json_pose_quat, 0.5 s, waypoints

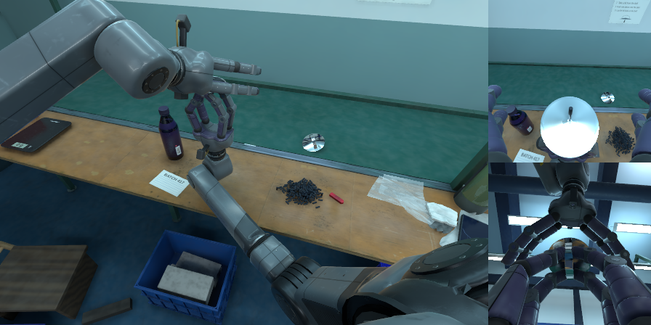R 645 -216 358, -1 2 100, -77 -64 0, 4, tips 22 -13 175, 22 10 175, -22 11 174, -22 -10 174. L 664 -233 389, 63 -63 -45, -70 -71 1, 151, tips 22 115 156, 22 -116 159, -22 -114 159, -22 116 159. Camera 123 -39 640, 64 -34 -69, -47 -88 0
{"right": {"position": [0.645, -0.216, 0.358], "rotation": [0.424, -0.008, 0.007, 0.906], "gripper": 0.004, "thumb": [0.022, -0.013, 0.175], "index": [0.022, 0.010, 0.175], "middle": [-0.022, 0.011, 0.174], "ring": [-0.022, -0.010, 0.174]}, "left": {"position": [0.664, -0.233, 0.389], "rotation": [0.202, 0.787, -0.322, 0.486], "gripper": 0.151, "thumb": [0.022, 0.115, 0.156], "index": [0.022, -0.116, 0.159], "middle": [-0.022, -0.114, 0.159], "ring": [-0.022, 0.116, 0.159]}}

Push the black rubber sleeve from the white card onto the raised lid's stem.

{"right": {"rotation": [0.424, -0.009, 0.007, 0.906], "gripper": 0.000, "thumb": [0.022, -0.007, 0.173], "index": [0.022, 0.002, 0.171], "middle": [-0.022, 0.004, 0.171], "ring": [-0.022, -0.003, 0.171]}, "left": {"position": [0.662, -0.231, 0.363], "rotation": [0.137, 0.863, -0.355, 0.332], "index": [0.022, -0.116, 0.158], "middle": [-0.022, -0.116, 0.158], "ring": [-0.022, 0.116, 0.158]}}
